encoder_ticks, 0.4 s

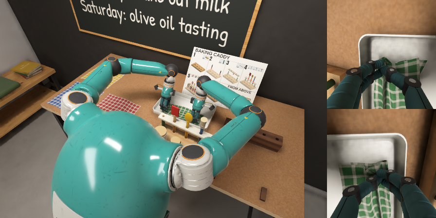R joints 98 45 -75 87 95 -88 -120, 495 -93 25, -19 0 -98, -98 -4 19, 0, tips 0 -6 146, 12 -1 145, -12 6 148. L joints 99 44 -76 84 -81 90 62, 487 93 29, -26 0 -97, 97 3 -26, 0, tips 0 6 145, 12 -3 147, -12 -4 146. Torso joints 420. Base. Camera -202 -295 828, 61 35 -71, 50 -87 0
3159,2562,1193,3034,3126,1042,681,0,0,-6,146,12,-1,145,-12,6,148,3174,2554,1178,3007,1129,3074,2758,0,0,6,145,12,-3,147,-12,-4,146,420,0,0,2048

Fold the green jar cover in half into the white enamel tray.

3172,2574,1203,3052,3122,1037,690,0,0,25,126,12,-19,134,-12,-21,133,3189,2570,1183,3038,1117,3071,2779,0,0,-22,126,12,21,133,-12,18,134,420,0,0,2048
